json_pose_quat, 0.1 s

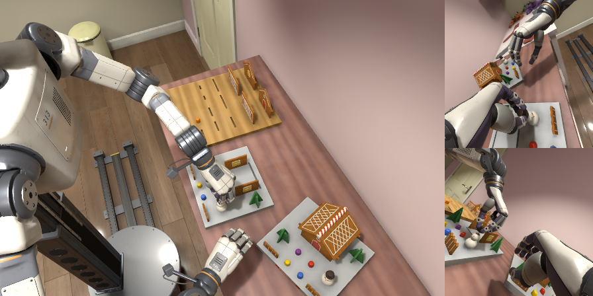R 490 -228 111, 46 49 -74, 52 53 67, 30, tips 15 24 124, 21 69 126, 4 69 125, -12 70 122, -27 72 109. L 472 -75 100, 1 -1 -100, -63 78 -1, 9, tips 15 -32 125, 25 -55 126, 6 -58 125, -10 -42 58, -22 -41 53. Base. Camera 463 -589 1070, 4 59 -81, 98 -16 -7
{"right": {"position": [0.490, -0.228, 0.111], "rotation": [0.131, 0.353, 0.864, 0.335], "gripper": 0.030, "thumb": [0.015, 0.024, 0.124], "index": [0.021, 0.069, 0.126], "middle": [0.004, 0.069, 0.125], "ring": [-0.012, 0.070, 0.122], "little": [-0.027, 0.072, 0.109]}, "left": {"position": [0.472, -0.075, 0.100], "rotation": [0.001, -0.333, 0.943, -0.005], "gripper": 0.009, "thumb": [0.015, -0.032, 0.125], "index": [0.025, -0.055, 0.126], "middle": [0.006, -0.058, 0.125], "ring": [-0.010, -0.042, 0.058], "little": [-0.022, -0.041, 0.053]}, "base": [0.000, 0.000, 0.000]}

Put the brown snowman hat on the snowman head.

{"right": {"thumb": [0.015, 0.024, 0.125]}, "left": {"position": [0.472, -0.075, 0.094], "rotation": [0.002, -0.334, 0.943, -0.005], "gripper": 0.000, "thumb": [0.017, -0.042, 0.123], "index": [0.023, -0.048, 0.124], "middle": [0.006, -0.056, 0.125], "ring": [-0.011, -0.043, 0.057], "little": [-0.021, -0.041, 0.053]}}
